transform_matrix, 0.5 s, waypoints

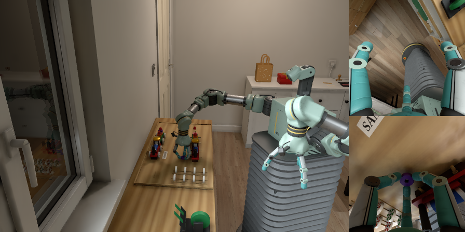R 551 -298 815, 0 0 -100, -100 3 0, 28, tips 0 -22 146, 19 11 146, -19 11 146. L 364 399 1131, 0 0 -100, 85 -52 0, 142, tips 0 82 147, 71 -41 147, -71 -41 147. Base. Camera 965 1107 1697, -23 -89 -39, -97 25 0
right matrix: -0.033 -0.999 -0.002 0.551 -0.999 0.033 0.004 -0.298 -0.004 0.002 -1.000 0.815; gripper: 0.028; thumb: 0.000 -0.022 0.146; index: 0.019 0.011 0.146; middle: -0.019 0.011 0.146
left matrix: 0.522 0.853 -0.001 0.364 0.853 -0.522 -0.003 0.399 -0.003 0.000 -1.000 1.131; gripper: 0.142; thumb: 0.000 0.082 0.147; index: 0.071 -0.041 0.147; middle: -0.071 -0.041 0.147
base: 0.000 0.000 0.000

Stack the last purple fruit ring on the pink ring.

right matrix: -0.042 -0.999 0.000 0.524 -0.999 0.042 0.004 -0.339 -0.004 0.001 -1.000 0.905; gripper: 0.012; thumb: 0.000 -0.013 0.142; index: 0.007 0.004 0.140; middle: -0.007 0.004 0.140
left matrix: 0.522 0.853 -0.002 0.364 0.853 -0.522 -0.003 0.399 -0.004 0.000 -1.000 1.131
